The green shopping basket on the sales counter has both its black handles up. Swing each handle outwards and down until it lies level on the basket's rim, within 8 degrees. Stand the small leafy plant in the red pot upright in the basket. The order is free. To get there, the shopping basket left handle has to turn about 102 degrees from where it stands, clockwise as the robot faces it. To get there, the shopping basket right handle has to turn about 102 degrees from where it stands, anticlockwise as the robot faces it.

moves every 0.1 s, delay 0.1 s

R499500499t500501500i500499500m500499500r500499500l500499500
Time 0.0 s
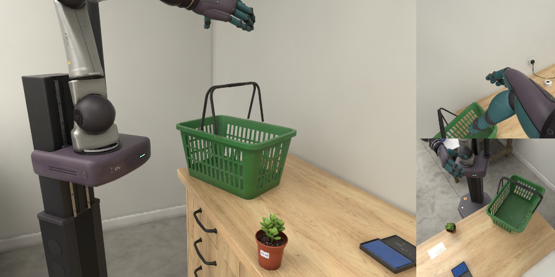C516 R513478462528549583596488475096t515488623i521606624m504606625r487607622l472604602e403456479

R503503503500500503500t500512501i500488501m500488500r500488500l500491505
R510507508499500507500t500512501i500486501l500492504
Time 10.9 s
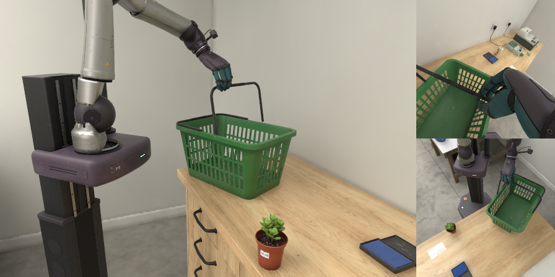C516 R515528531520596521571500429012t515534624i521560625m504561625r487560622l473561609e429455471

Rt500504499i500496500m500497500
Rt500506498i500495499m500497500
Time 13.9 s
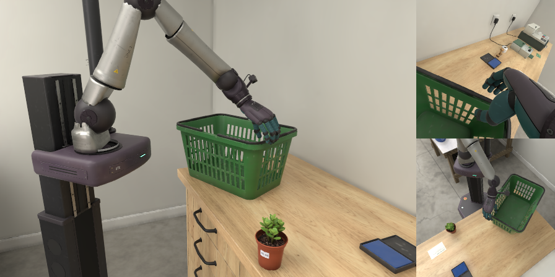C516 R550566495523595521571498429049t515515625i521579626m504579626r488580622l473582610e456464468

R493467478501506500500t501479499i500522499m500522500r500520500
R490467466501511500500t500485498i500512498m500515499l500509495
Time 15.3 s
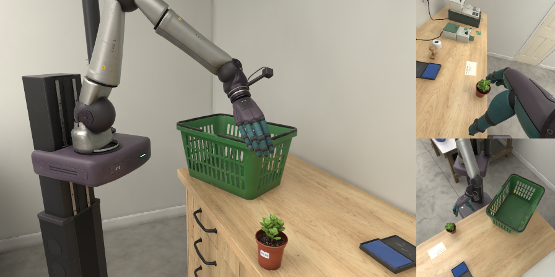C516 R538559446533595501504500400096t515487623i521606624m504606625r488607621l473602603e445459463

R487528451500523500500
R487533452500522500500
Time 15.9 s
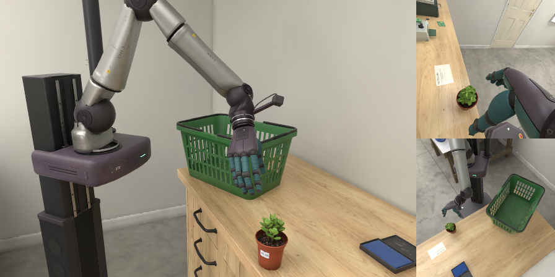C516 R532575423531594489467500406096t515487623i521606624m504606625r488607621l473602603e458465459

R495518486500507500500
hold
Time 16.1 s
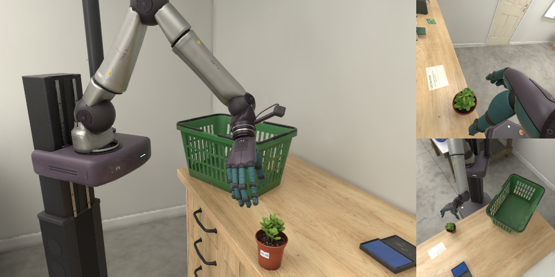C516 R531581419530595487461500408096t515487623i521606624m504606625r488607621l473602603e462468456

R498501498
hold
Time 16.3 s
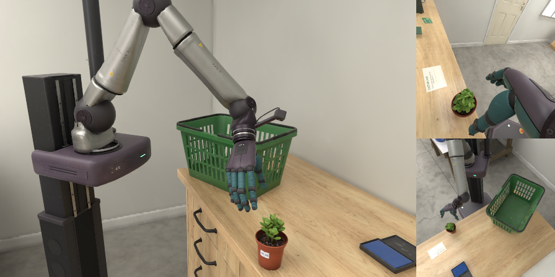C516 R531582418530594487460500409096t515487623i521606624m504606625r488607621l473602603e464469456

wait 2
R503509496
R507520493
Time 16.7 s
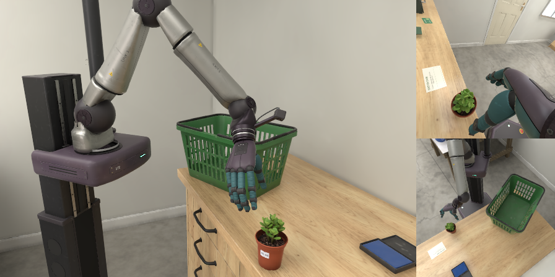C516 R531582418530594487460500409096t515487623i521606624m504606625r488607621l473602603e464469456

R511534490
R514542488
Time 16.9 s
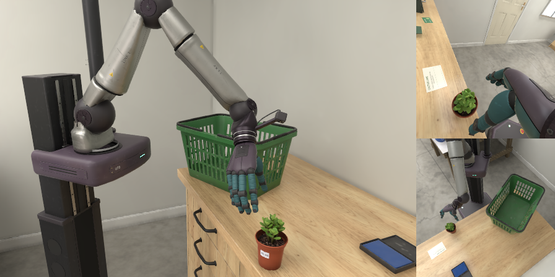C516 R532584417530594487460500409096t515487623i521606624m504606625r488607621l473602603e466471455

R514545489
R513544491t500505501i500495501m500495500r500495500l500495503e531533492
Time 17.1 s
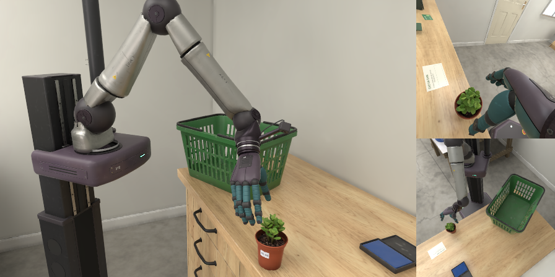C516 R534591415530595487460500409096t515487623i521606624m504606625r488607621l473602603e472475454

R511539493
R509533495t500509501i500493501m500495500r500495500l500495502
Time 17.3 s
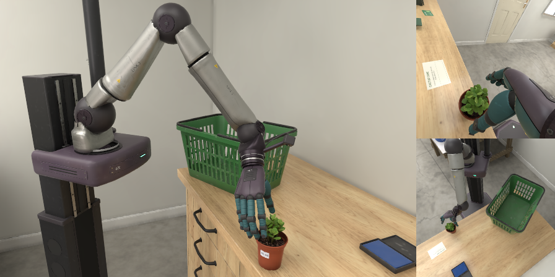C516 R537599413530595487459500409096t515489623i521604625m504605625r488605622l473601604e477481453

R508527496t500507500i500494500m500495500r500495500l500495502
R506522497t500506500i500495500m500495500r500495500l499495502
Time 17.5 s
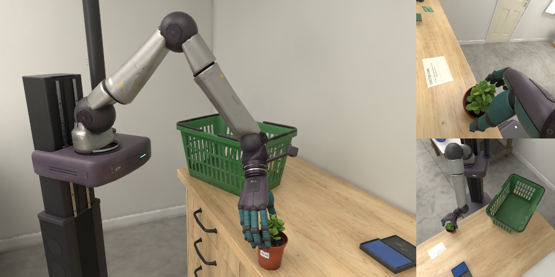C516 R539605412530595487459500409092t515494624i521600625m504601625r488602621l473596607e481486452

R503514498t500506500i500496500m500495500r500495500l499494501
Rt500507500i500495500m500495500r500495500l499495500
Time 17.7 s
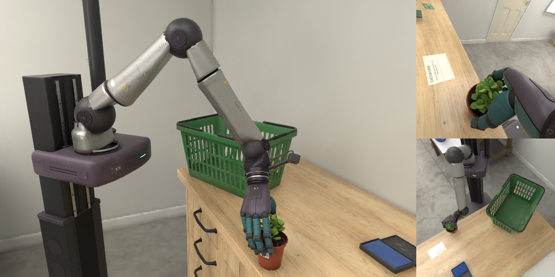C516 R540610412530595487460500409083t515499624i521595625m504598625r488598621l473590609e484489452

R499501499t500506500i500495500m500495500r500495500
Rt500501500i500496500m500495500r500495500
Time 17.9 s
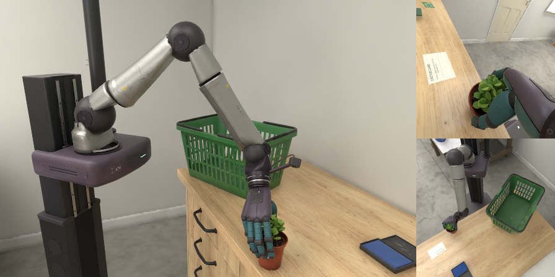C516 R541611412530595487460500409077t515502624i521593626m504595625r488595621l473586610e485491452

Ri500495500m500495500r500495500l500496500
Ri500495500m500495500r500495500l500494500
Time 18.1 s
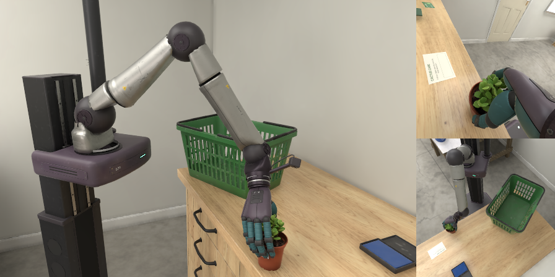C516 R541611412530594487460500409071t515504624i521590625m504592625r488592621l472585609e485491452

Ri500501500m500495500r500495500l500494500
Rm500495500r500495500l500495500
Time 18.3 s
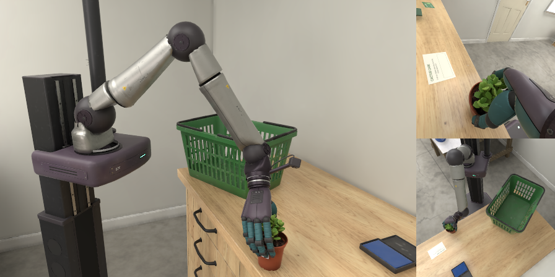C516 R541611412530594487460500409070t515503624i521587625m504589625r488588621l472581609e485491452

Rt500503500i500499500m500500501r500495500l500502500
Rt500510501i500494500m500499500l500506500
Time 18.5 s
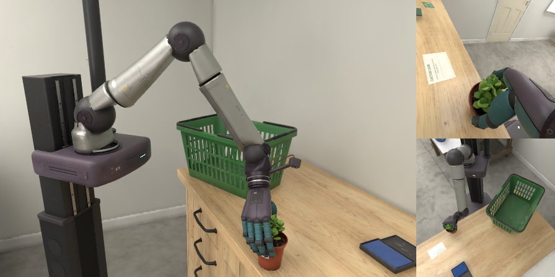C516 R541611412530594487460500409070t515502624i521589625m504587625r488585621l472578609e485491452

Rt500516500i500491500m500497499
Rt500519500i500490500m500494499
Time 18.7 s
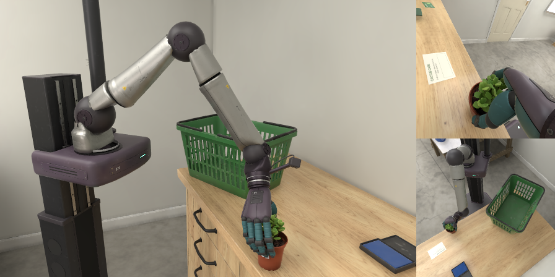C516 R541611412530594487460500409068t515504624i521587625m504587626r488583621l472581609e485491452

Rr500497500
Rt501518499i500489500m500492499l500499500
R499494499t501517499
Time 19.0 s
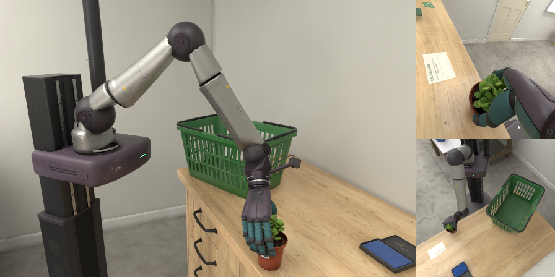C516 R541611412530594487460500409065t515507624i521586625m504587625r488583621l472584609e485491452

R499484500
R499468500500499500500
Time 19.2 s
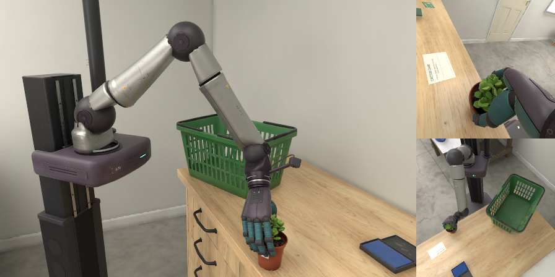C516 R541611412530595487460500409064t515507624i521586625m504587625r488582622l472583609e485490452

R498452502
R498440506500498500500e469465500
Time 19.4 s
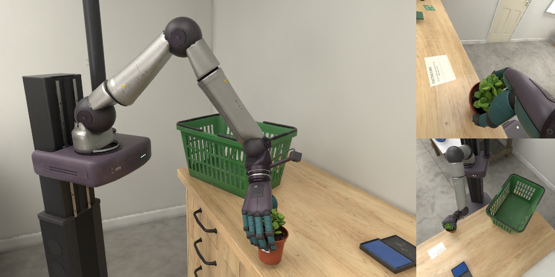C516 R541605412530595487460500408064t515507624i521586625m504587625r488582622l472583609e483488452

R497435512500497500500e464463503
R497435520500495500500e462464506
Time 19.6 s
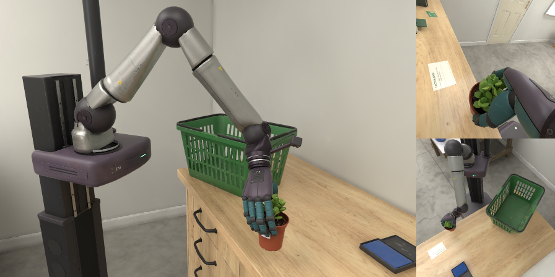C516 R541595413530594487461500408064t515507624i521586625m504587625r488582622l472583609e478482453

R496437528500493500500
R496441536500491500500
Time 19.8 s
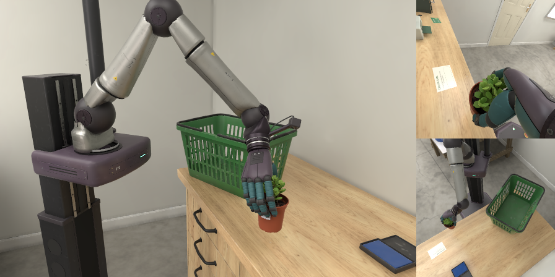C516 R540584416531594488464500407064t515507624i521586625m504587625r488582622l472583609e471475454

R495445542500489500500
R494449546500488500500
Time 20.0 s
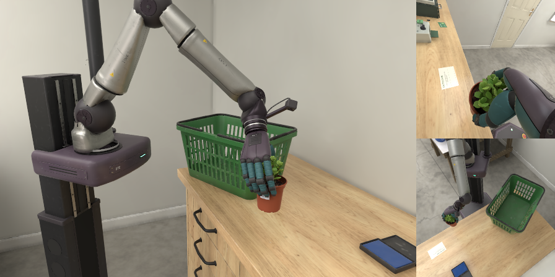C516 R540574423531594490469500405064t515507624i521586625m504587625r488582622l472583609e464470456

R495451548500487500500
R495452550501487500500
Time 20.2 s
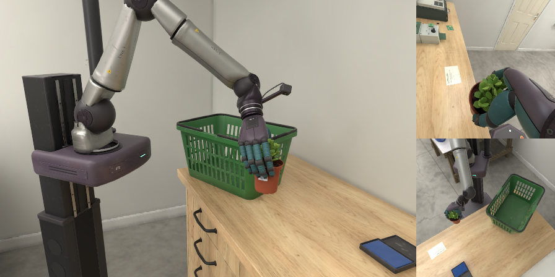C516 R539565431532594492476500403064t515507624i521586625m504587625r488582622l472583609e458465459

R495454551500486500500
R494457554500486500500
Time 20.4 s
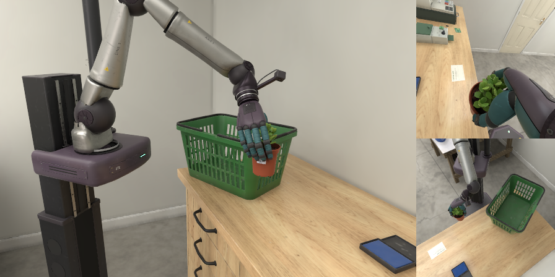C516 R539557440533594495484500401064t515507624i521586625m504587625r488582622l472583609e452462462

R493462557500485500500
R493468560501484501500
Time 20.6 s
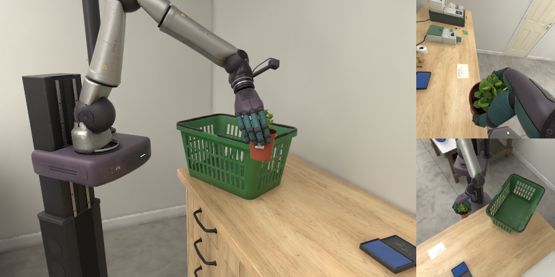C516 R538550449533594497492500400064t515507624i521586625m504587625r488582622l472583609e446459464

R493475563501482501500
R493483565500481500500
